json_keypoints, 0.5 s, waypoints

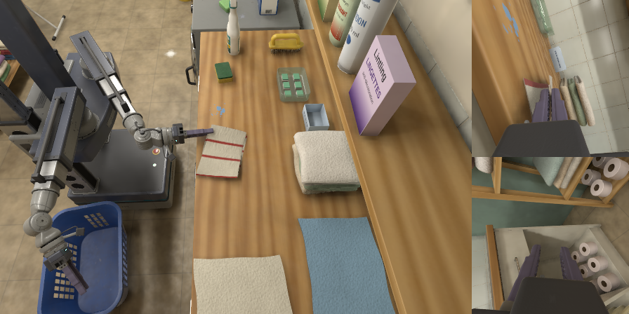R 198 -798 813, 50 -71 -50, -29 41 -87, 28. L 593 -290 911, 98 17 -9, 13 -22 97, 3. Camera 660 -924 1769, 2 52 -86, 100 -4 0
{"right": {"points": [137.9, -713.0, 873.4, 204.9, -807.5, 834.0, 191.0, -787.9, 792.4]}, "left": {"points": [475.5, -310.2, 922.1, 594.8, -292.5, 921.9, 591.8, -287.5, 899.9]}}

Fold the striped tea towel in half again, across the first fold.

{"right": {"points": [137.8, -713.1, 873.1, 204.8, -807.6, 833.7, 190.9, -788.0, 792.2]}, "left": {"points": [476.1, -310.6, 920.2, 596.2, -293.7, 925.8, 590.9, -286.0, 889.2]}}
